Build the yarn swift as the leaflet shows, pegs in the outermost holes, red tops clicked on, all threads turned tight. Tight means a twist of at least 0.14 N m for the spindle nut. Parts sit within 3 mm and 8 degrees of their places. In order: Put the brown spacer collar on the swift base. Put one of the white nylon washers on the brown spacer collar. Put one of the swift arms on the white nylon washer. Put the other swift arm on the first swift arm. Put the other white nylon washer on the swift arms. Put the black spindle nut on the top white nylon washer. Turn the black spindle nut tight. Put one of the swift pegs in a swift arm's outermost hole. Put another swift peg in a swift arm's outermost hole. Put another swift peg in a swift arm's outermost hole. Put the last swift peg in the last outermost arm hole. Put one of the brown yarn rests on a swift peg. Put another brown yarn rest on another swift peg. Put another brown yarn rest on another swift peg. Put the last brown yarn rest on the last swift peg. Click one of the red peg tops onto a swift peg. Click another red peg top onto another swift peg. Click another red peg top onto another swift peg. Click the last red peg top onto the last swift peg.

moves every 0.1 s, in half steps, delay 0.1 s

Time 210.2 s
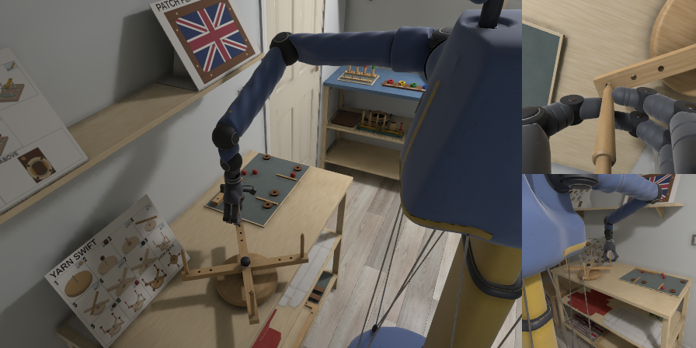C535 R466742527498600502476502403004t500485659i515512661m485509659e520608606

hold
hold
hold
hold
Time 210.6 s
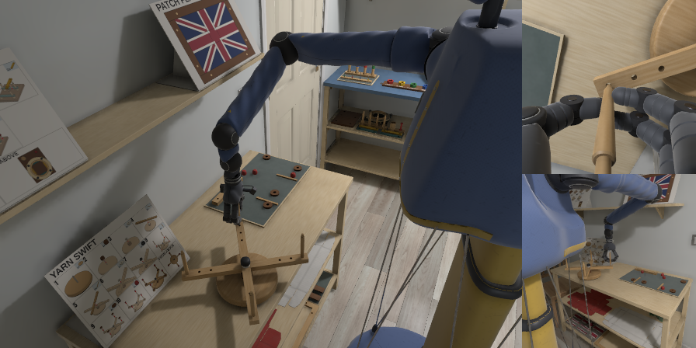C535 R466742527498600502476502403004t500485659i515512661m485509659e520608606

R503500497
R503504497502500499500
hold
hold
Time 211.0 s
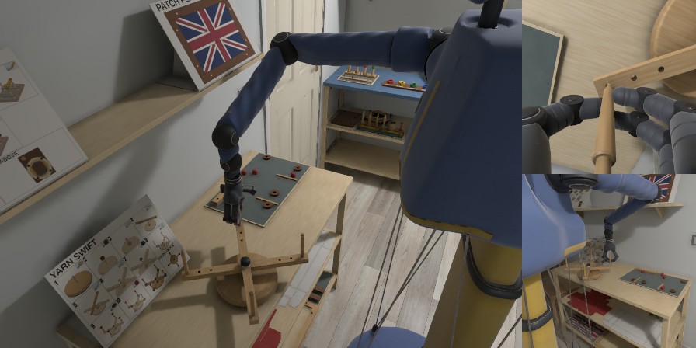C535 R466743527498600503476502403004t500485659i515512661m485509659e519608605

hold
R500500500
R497504499
R497508499
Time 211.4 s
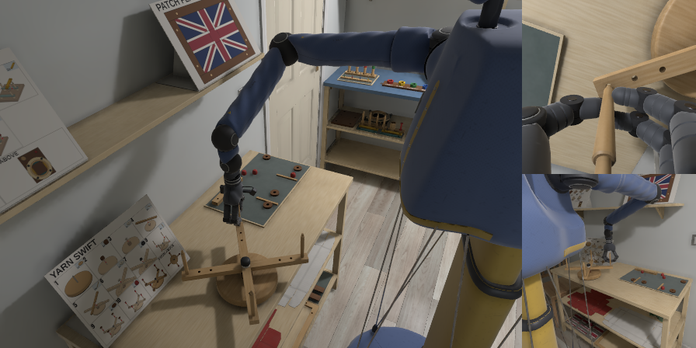C535 R466743527498600503476502403004t500485659i515512661m485509659e519609605

R497508499
R501510497
R503512497
R504514498
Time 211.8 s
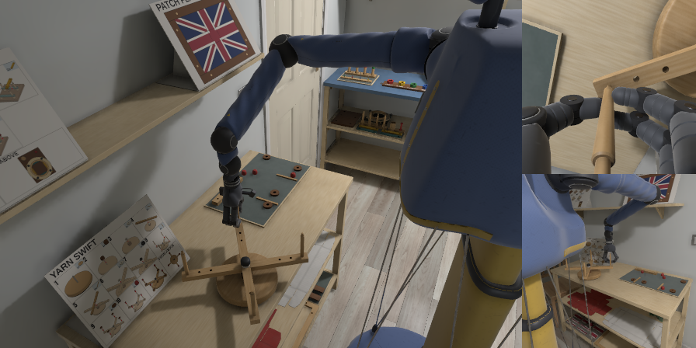C535 R465746527499600503476502403004t500485659i515512661m485509659e519610605

R502512499
R501508497
R501504497
hold
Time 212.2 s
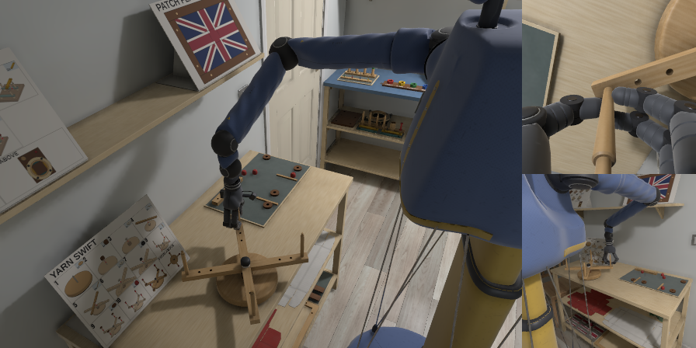C535 R465749527498600503476502403004t500485659i515512661m485509659e519612604

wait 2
Rt500501500i500498499
Rt500499500i500499500
Rt500498500i500502500m500502500
Rt500497500i500503500m500503500
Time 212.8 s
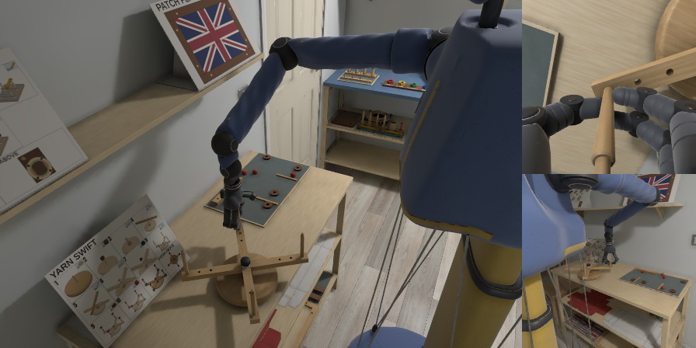C535 R465749527498600503476502403004t500484659i515512661m485509659e519612604

Rt500496500i500505500m500505500
Rt500493500i500508500m500511501
Ri500508500m500511501
Ri500506499
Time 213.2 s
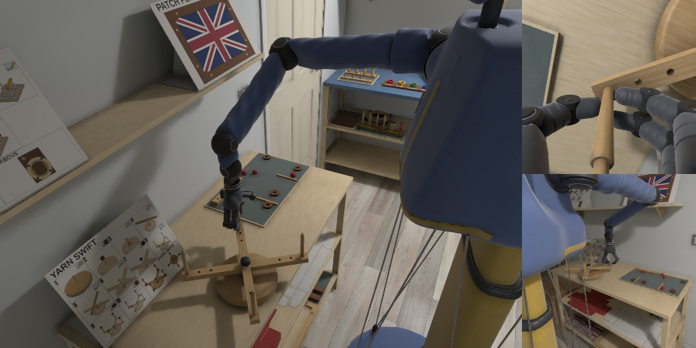C535 R465749527498600503476502403019t500477659i515520661m485518660e519612604

hold
hold
hold
hold
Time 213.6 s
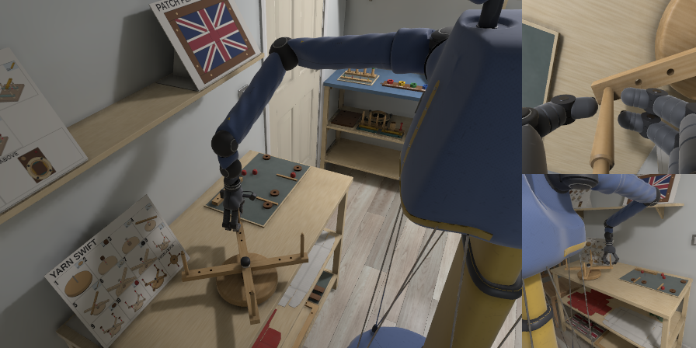C535 R465749527498600503476502403025t500476659i515523660m485522660e519612604

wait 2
R503480497
R503456497
R501428497e500456511
R501408497e500442511
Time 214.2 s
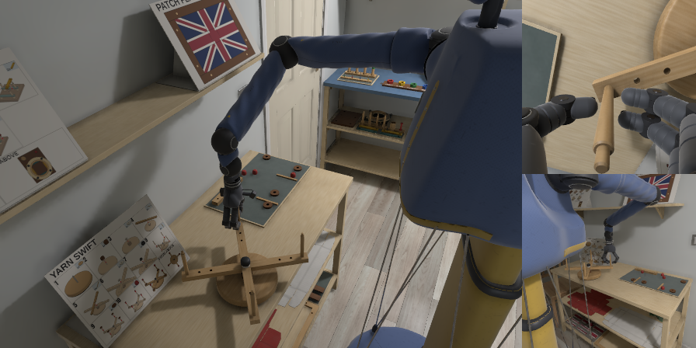C535 R466743527498600503476502403025t500476659i515523660m485522660e520607606

R501388497e505434515
R504382505t500497500i500503500m500504500
R526424543499494498500t500488502i500511500m500512500e531452550
R546476585498486496500e555474576
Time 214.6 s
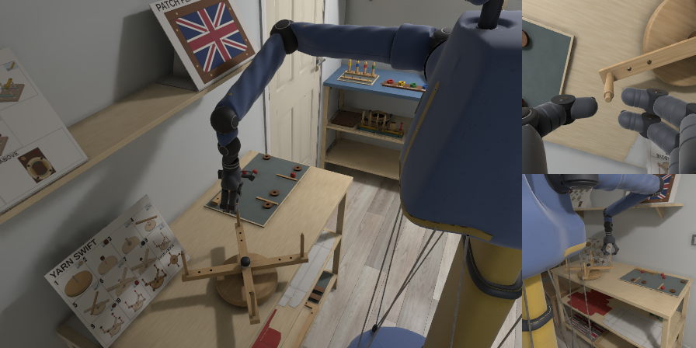C535 R466721528497600503477502403027t500474659i515524660m485524660e523594612

R558522612498478496500t500492501
R558542612499474498500t500497499
R558552608499470498500
R557552602499468498500t500500499e569518568
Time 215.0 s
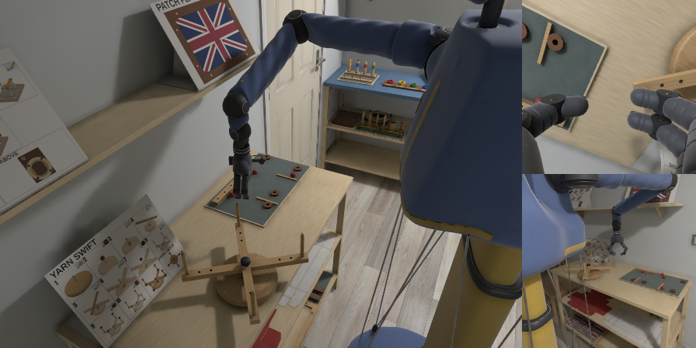C535 R478726551498600502493501400047t500464660i515534660m485534660e539596630

R556556602499466498500e569512564
R555558600499466498500
R555562600499466498500
R556562602500466500500
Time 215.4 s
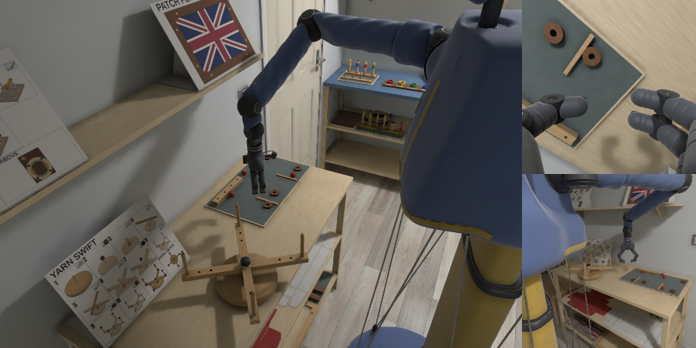C535 R490741575500600501521501402047t500464659i515534660m485534660e553599643

R555566600500470500500e572522549
R550566594500474500500e563522540
R543560577500478500500e556528532
R535552561500484500500e559546531
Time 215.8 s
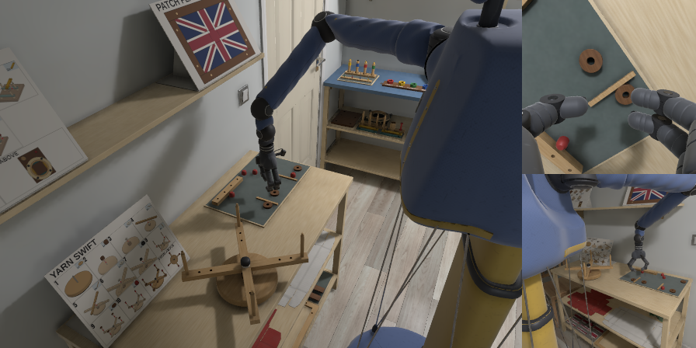C535 R500753593500600500538500408047t500464659i515534660m485534660e567604651

R521538539500490500500e544546520
R514528522e521528508
R505512507501498502500
R502502499
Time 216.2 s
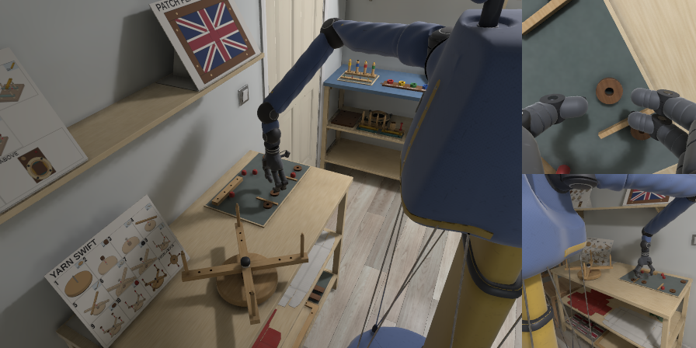C535 R504762601500600500544500410047t500464659i515534660m485534660e572610654

hold
hold
R502516495500490500500
R499536494500482500500
